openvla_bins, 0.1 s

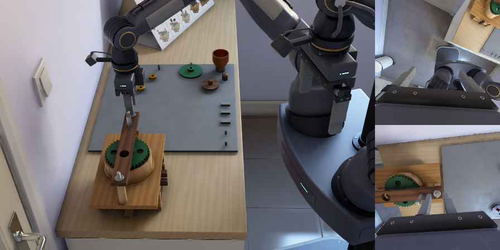R -153 -53 1409, 4 76 65, 5 -65 76, 30. L 232 -34 917, 4 76 65, -25 -62 74, 110. Base. Camera 1070, -4 -76 -65

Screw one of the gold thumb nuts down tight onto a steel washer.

127 117 138 128 128 128 83 128 128 128 128 128 128 255 128 128 128
